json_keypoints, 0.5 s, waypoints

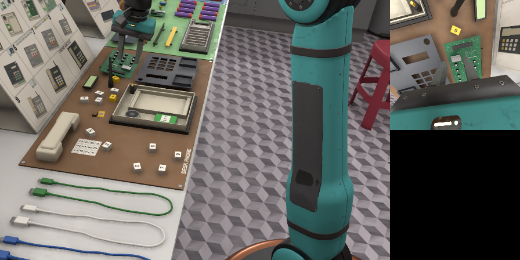R 713 -252 50, 13 6 -99, 93 33 14, 38. Camera 49 745 635, 33 -75 -57, -89 -45 8
{"arm": {"points": [697.8, -258.5, 168.7, 686.3, -261.4, 45.8, 740.6, -242.3, 54.0]}}

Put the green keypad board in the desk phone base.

{"arm": {"points": [703.1, -259.2, 164.4, 692.6, -262.4, 41.4, 746.8, -243.3, 50.0]}}
